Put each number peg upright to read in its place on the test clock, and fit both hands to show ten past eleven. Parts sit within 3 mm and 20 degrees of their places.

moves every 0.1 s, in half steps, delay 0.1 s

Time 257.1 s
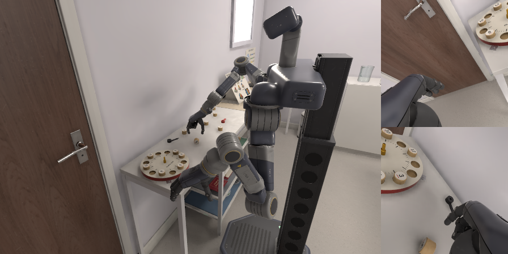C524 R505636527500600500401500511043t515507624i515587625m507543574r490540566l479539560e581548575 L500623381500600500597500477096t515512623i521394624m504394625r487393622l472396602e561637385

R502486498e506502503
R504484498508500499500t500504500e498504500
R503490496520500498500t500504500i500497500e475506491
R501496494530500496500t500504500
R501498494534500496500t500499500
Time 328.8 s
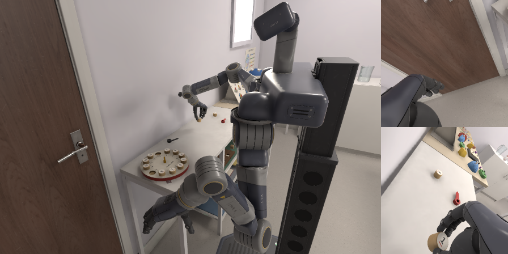C524 R511633575501600500567500575024t515525624i524563626m506565625r490540560l479540554e564553547 L484623351500600500597500478096t515512623i521394624m504394625r487393622l472396602e545637356

R463498446500464502500e489488493
R463498446500464500500e485490492
R463498446498462500500r499501498l500501498e487492493
R463500446498462500500e489492493
R466500448500462500500e485494492
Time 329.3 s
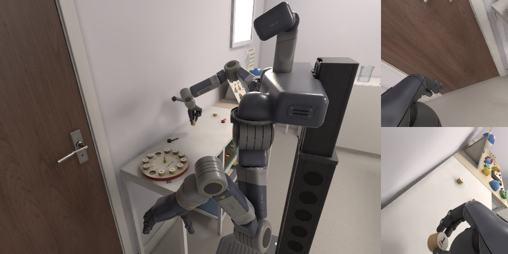C524 R501633562500600500539500592024t515525624i524563626m506565625r490541557l479541552e562550545 L484623351500600500597500478096t515512623i521394624m504394625r487393622l472396602e545637356

R466498448500462500500e485494492
R464498448500462502500r500502499e485494492
R464498448500462502500
R466498448500464500500
R465498446500464500500
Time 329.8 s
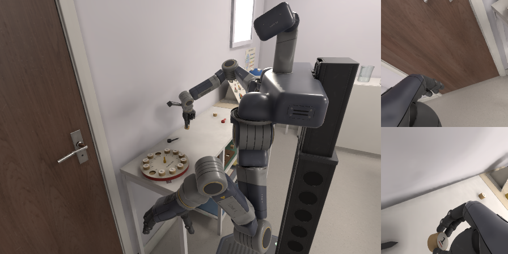C524 R491633548500600500504500600024t515525624i524563626m506565625r490543556l478541551e558548543 L484623351500600500597500478096t515512623i521394624m504394625r487393622l472396602e545637355

R465500446500462500500e483496490
R464500448498462502500e480496488
R464498448500462502500
R466498448500462500500
R466500448500462500500
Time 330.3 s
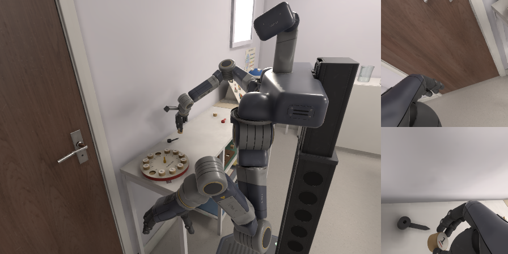C524 R480633533500600500469500595024t515525624i524563626m506565625r490543556l478541551e553548540 L484623351500600500597500478096t515512623i521394624m504394625r487393622l472396602e545637356

R464500448498462500500e480502488
R464498448498462500500e482498488
R466498448500464502500e482500488
R466498448500464502500
R466498448500462500500
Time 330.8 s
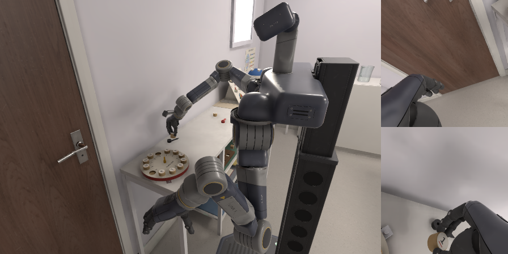C524 R470633519500600500437500578024t515525624i524563626m506565625r490543556l478541551e548548537 L484623351500600500597500478096t515512623i521394624m504394625r487393622l472396602e545637355

R464498450500462500500
R464498448500462502500e480508488
R466498448498462502500e480506486
R466502448498462500500e480510486
R466506448500464500500t504526491e478514485
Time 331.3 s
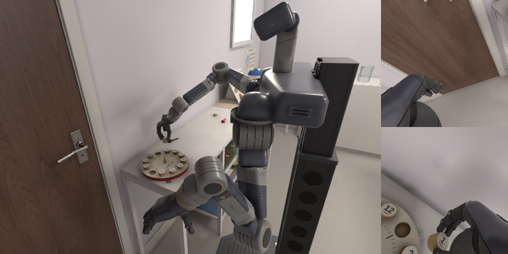C524 R460633504500600500414501550024t515525624i524563626m506565625r490543556l478541551e543550534 L484623351500600500597500478096t515512623i521394624m504394625r487393622l472396602e545637356

R466512450500464502500
R470522455500468502500
R480532468498476502500t503527491i497485495m500488495
R490538483t503529490i497484494m500487494
R500532496500496500500
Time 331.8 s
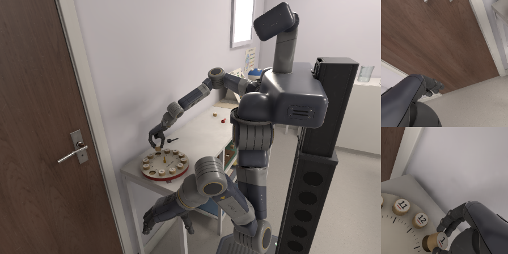C524 R452639493500600500403500524024t516525624i524563626m506565625r490543556l478541551e537557530 L484623351500600500597500478096t515512623i521394624m504394625r487393622l472396602e545637355

R502514500
hold
hold
R504484500e500486498
R504466503e506472501
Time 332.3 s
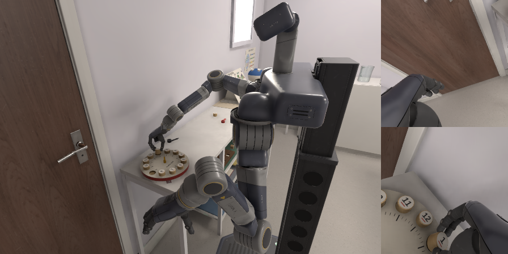C524 R452642493500600500403500523024t516525624i524563626m507565625r490543556l478541551e536560530 L484623351500600500597500478096t515512623i521394624m504394625r487393622l472396602e545637355

R516454516
R534454530
R550464548
R562478561e566470542
R568490566e569476540
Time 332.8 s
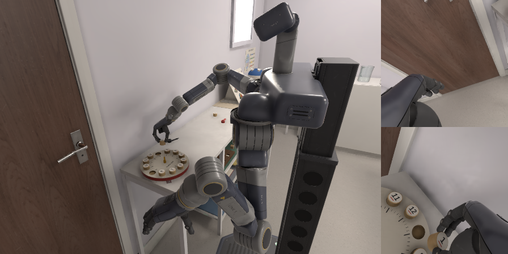C524 R459632501500600500403500523024t516525624i524563626m507565625r490543556l478541551e544552535 L484623351500600500597500478096t515512623i521394624m504394625r487393622l472396602e545637355

R568500564e571486538
R566514563e569496534
R561526559e562504529
R545544541e539522522
R525558521e512538513
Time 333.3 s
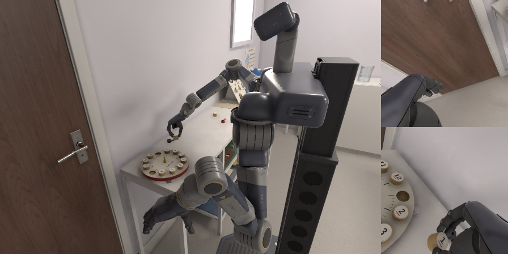C524 R476635518500600500403500524024t516525624i524563626m507565625r490543556l478541551e563548545 L484623351500600500597500478096t515512623i521394624m504394625r487393622l472396602e545637356

R509554507e497540506
R502540504e497532504
R502518500e498516502
R502504498e498504500
Re496502498
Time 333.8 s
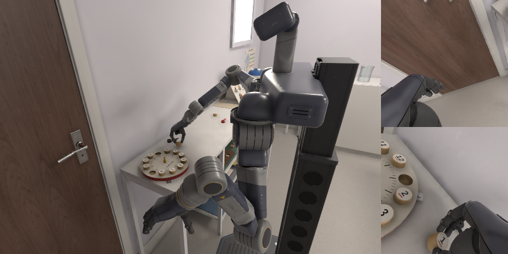C524 R478646519500600500403500523024t516525624i524563626m507565625r490543556l478541551e564557548 L484623351500600500597500478096t515512623i521394624m504394625r487393622l472396602e545637356

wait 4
R502498498
hold
hold
hold
R502502500t502529489m499488495
R502506500
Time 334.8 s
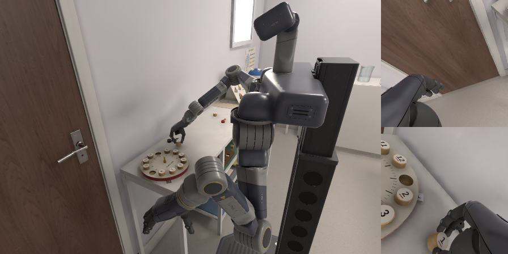C524 R478646519500600500403500523024t516525624i524563626m507565625r490543556l478541551e564557547 L484623351500600500597500478096t515512623i521394624m504394625r487393622l472396602e545637356

R502508500
R502508500
R502508500
R502510500
R502512502t502531489i497483494m500487495
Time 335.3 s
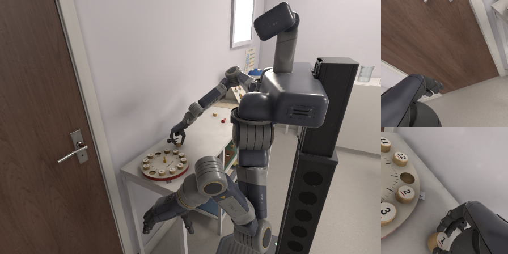C524 R478648519500600500403500523023t515525624i524563625m506565624r490543556l478541551e564559548 L484623351500600500597500478096t515512623i521394624m504394625r487393622l472396602e545637356

R502498502t503535487i497482493m500486494
hold
hold
Rm499485494
hold
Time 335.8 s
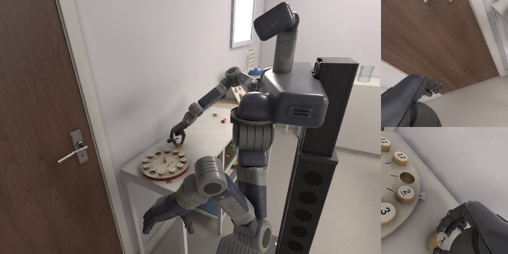C524 R478648519500600500403500523023t515526624i525563625m507565625r490543556l478541551e564559548 L484623351500600500597500478096t515512623i521394624m504394625r487393622l472396602e545637356

hold
R502498500t502523493i497488496m500490496
R502496500t500505499i499497499m500497499
Rt500499500i500501500m500501500
R502496500t500498500i501502500m500502500
R502496500t500497500i500503500m500503500
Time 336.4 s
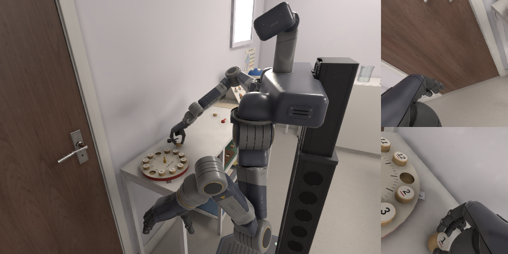C524 R478648519500600500403500523026t514524624i524564626m506566625r490543556l478541551e564559548 L484623351500600500597500478096t515512623i521394624m504394625r487393622l472396602e545637356

R500492500t500496500i500507500m500505500r500499501l500500501
R502484500t501491500i499512500m500511500r500498504l500500503
R502476500t501494500m500509500l500499503
R502472500500502502500r500498507l501498506
R502474500r500499505l500499503
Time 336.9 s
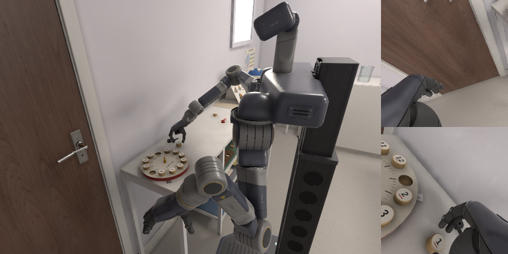C524 R478644519500600500403500524046t515516624i524576626m506577625r490541559l478541554e565556548 L484623351500600500597500478096t515512623i521394624m504394625r487393622l472396602e545637356

R502482500r500500504l500500503
Rt500501500r500500502l500500502
Rr500500502
Rr500500502
Rl501500501
R502500500500504500500r500500501
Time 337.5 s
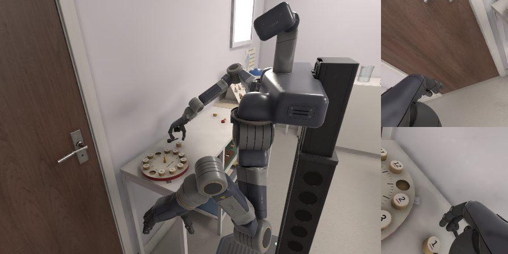C524 R478641519499600500403500524046t515516624i524577626m506578625r490540565l478540558e566554548 L484623351500600500597500478096t515512623i521394624m504394625r487393622l472396602e545637356

R502500500500510500500e492498497
R502500500500516500500l500499501
R502500502502520500500
R504500502500520500500
R504498500500516500500
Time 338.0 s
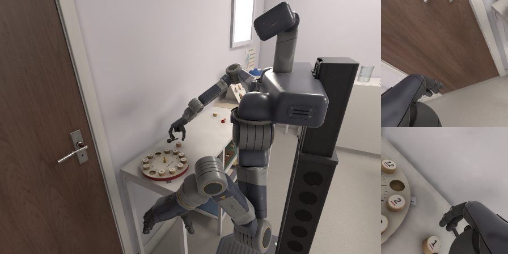C524 R478641520500600500406500535046t515516624i524577626m506578625r490540566l479539560e564555547 L484623351500600500597500478096t515512623i521394624m504394625r487393622l472396602e545637356

R502498500
hold
hold
hold
R504514500t500505500i500495500m500495500
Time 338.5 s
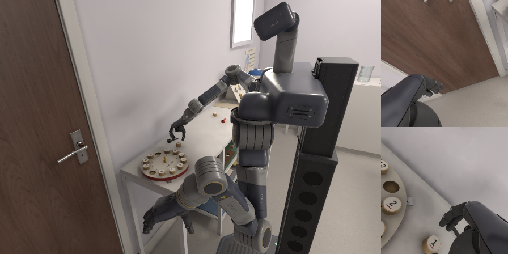C524 R479641520500600500409500541046t515516624i524577626m506578625r490540566l478539560e563556547 L484623351500600500597500478096t515512623i521394624m504394625r487393622l472396602e545637356

R504530500
R502534500i500494500m500495500e492522499
R502530500t500504500i500494500m500495500e490518497
R502520498i500494500m500495500
R502508500500502500500t500503500i500494500m500495500
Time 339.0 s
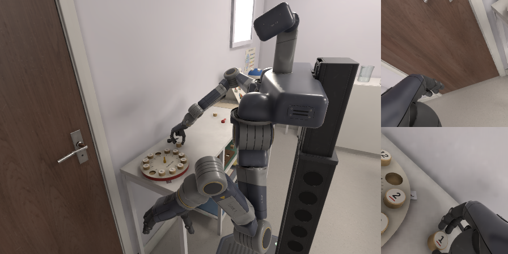C524 R479649519500600500409500541032t515523624i524569626m506570625r490540566l478539560e562561547 L484623351500600500597500478096t515512623i521394624m504394625r487393622l472396602e545637355

Rt500504500i500494500m500495500
Ri500494500m500495500
Rt500499500i500499500m500495500
Rt500506499i499495499m500498499
Rt501521494i498490496m500493496r500500498l501501498
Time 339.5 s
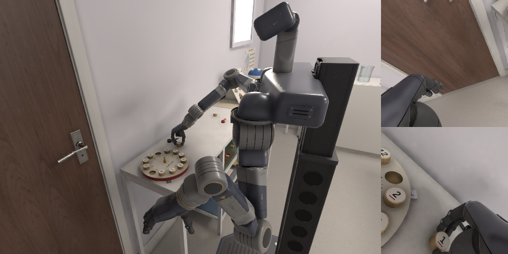C524 R479649520500600500409500542027t515522625i524565626m506565626r490540566l478539560e562561547 L484623351500600500597500478096t515512623i521394624m504394625r487393622l472396602e545637356

R502496498t503533489i497484494m500488494r500500497
R502486498t503526492i498487496m500490496l501500497
R502472500t503526492i498486496m500489496r500500497l501500497
R500456498r500500497
R495446493500498500500t503527491i498485495m500488495r500500497l500500498e499460494
